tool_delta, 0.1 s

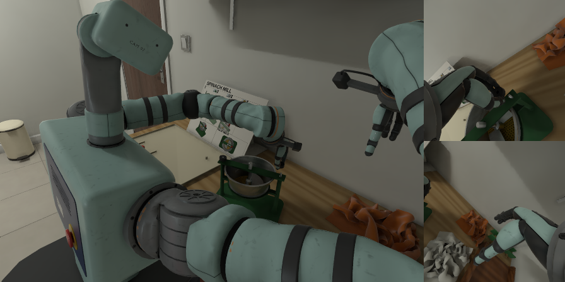R 324 233 405, 0 100 0, 75 0 66, 81, tips 13 -10 103, 18 89 104, 3 89 105. L 209 426 610, 6 100 -3, -52 1 -86, 18, tips 12 -23 104, 17 -55 105, 3 -53 105. Base. Camera 629, 0 50 87, 100 0 0

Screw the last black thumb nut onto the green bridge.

R501500500 L508503506500502497485t501485495i500510497m500504498 B500500500
